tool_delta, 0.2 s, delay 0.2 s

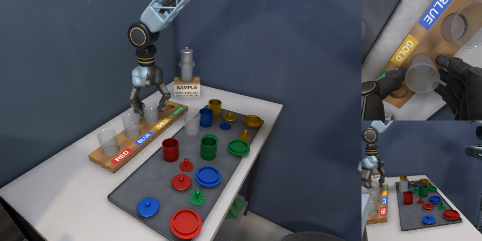R -129 447 777, -1 100 -1, -100 -1 -6, 55, tips 0 -39 176, 30 34 178, 0 39 179, -30 34 178. Camera 530, -1 55 83, 100 2 0

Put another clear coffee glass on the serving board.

R500500501500500500497t500501500i500499500m500499500r500500500
